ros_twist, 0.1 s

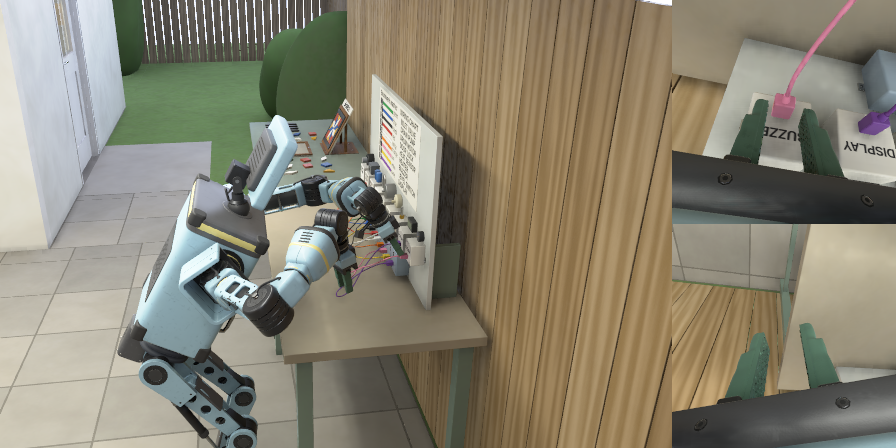R 411 -321 252, 20 8 -98, -37 93 0, 30. L 638 -8 196, 51 1 -86, -1 100 1, 30. Base. Camera 156 -1918 1160, 13 90 -41, 99 -14 0

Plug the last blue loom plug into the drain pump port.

right_twist: {linear: {x: 0.000, y: 0.000, z: 0.000}, angular: {x: 0.00, y: 0.00, z: 0.00}}
right_gripper: {position: 0.030}
left_twist: {linear: {x: -0.158, y: -0.001, z: 0.050}, angular: {x: 0.00, y: 0.00, z: 0.00}}
left_gripper: {position: 0.030}
cmd_vel: {linear: {x: 0.000, y: 0.000}, angular: {z: 0.00}}
